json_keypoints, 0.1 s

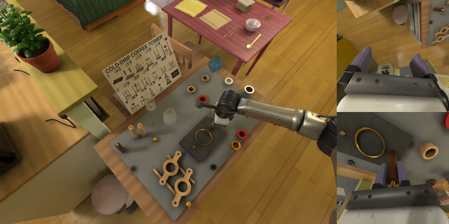R 464 -314 124, 0 0 -100, 91 -42 0, 23. L 331 498 570, 0 0 -100, 0 -100 0, 94. Base. Head -15 63. Camera 221 -16 838, 43 -11 -89, -25 -97 0
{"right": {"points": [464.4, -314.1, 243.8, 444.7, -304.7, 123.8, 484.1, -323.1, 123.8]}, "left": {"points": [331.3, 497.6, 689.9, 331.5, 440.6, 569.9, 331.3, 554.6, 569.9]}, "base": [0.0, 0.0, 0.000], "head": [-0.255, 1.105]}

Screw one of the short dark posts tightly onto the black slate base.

{"right": {"points": [464.2, -314.5, 243.8, 449.2, -307.2, 123.8, 479.4, -321.5, 123.8]}, "base": [0.0, 0.1, 0.000], "head": [-0.252, 1.105]}
